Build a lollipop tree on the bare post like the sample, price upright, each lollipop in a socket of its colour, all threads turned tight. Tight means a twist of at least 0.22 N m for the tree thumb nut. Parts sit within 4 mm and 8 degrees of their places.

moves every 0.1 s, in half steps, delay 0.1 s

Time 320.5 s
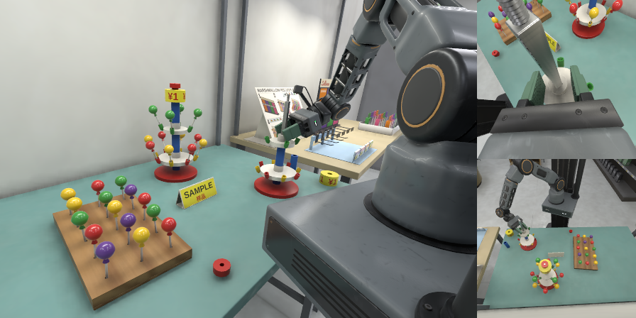C520 R537545437415547477474500597046e577460392

R532458510499502498500
R545442515
R556460533500510500500
R562498556498524501500
R560540571498532501500
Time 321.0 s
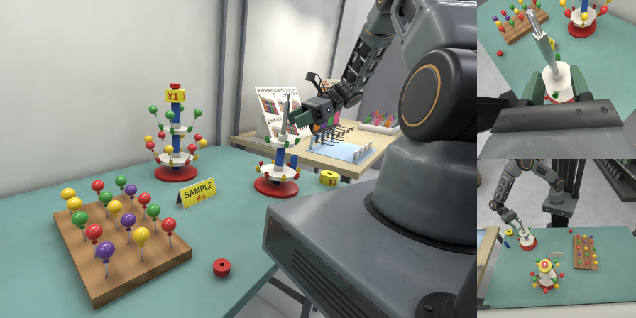C520 R548536443414547481479500598046e581457389

R551562575498532501500
R540574572500530500500
R535580571502530499500
R535580571502532499500
R537576569502532499500
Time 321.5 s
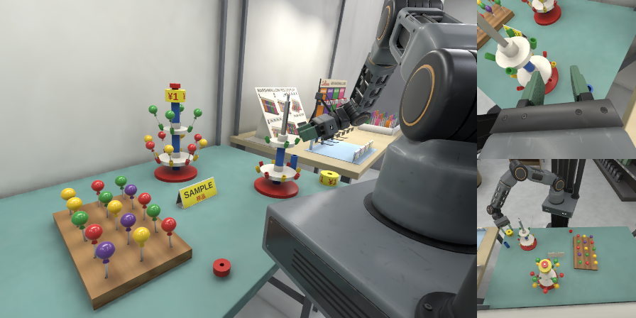C520 R560553462412547505506501600046e589472396

R535570561502528499500
R528562551502522499500
R516548537502516499500
R504534522502510499500
R496520509500506500500
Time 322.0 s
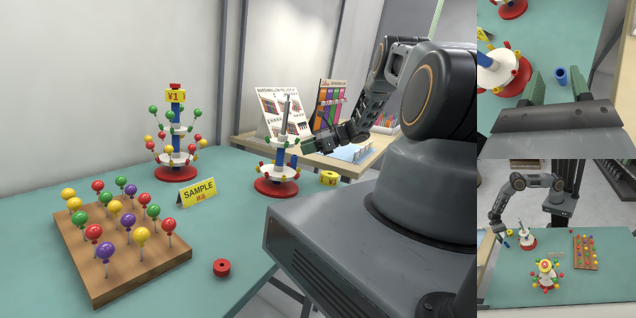C520 R566568475414547523526500597046e593489401

R497508505
hold
hold
R498502499
R490514501
R480528503
